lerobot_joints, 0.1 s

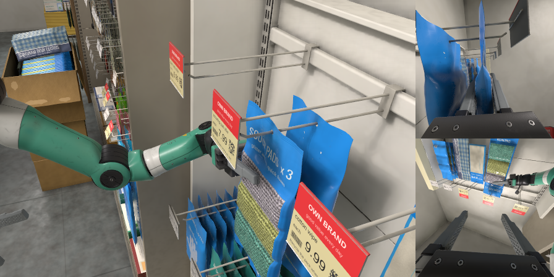R joints -57 -5 122 1 -7 -1, 249 186 1321, 51 78 36, -84 54 0, 80. L joints 67 44 68 -78 76 -71, 411 568 1385, 93 -23 28, -25 -97 1, 24. Torso joints 462. Base. Camera 722 221 1752, -68 50 -54, 58 82 3
{"right_j1.pos": -57.1, "right_j2.pos": -4.7, "right_j3.pos": 122.5, "right_j4.pos": 0.6, "right_j5.pos": -6.6, "right_j6.pos": -0.7, "right_grip.pos": 100, "left_j1.pos": 66.5, "left_j2.pos": 43.6, "left_j3.pos": 68.2, "left_j4.pos": -78.1, "left_j5.pos": 75.6, "left_j6.pos": -70.7, "left_grip.pos": 30, "t1.pos": 461.9, "forward.pos": 0.0, "left.pos": 0.0, "turn_left.pos": 0.0}

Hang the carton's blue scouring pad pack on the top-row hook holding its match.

{"right_j1.pos": -57.1, "right_j2.pos": -4.6, "right_j3.pos": 122.5, "right_j4.pos": 0.6, "right_j5.pos": -6.6, "right_j6.pos": -0.8, "right_grip.pos": 100, "left_j1.pos": 66.6, "left_j2.pos": 44.0, "left_j3.pos": 67.3, "left_j4.pos": -78.1, "left_j5.pos": 75.6, "left_j6.pos": -71.1, "left_grip.pos": 27, "t1.pos": 461.9, "forward.pos": 0.0, "left.pos": 0.0, "turn_left.pos": 0.0}
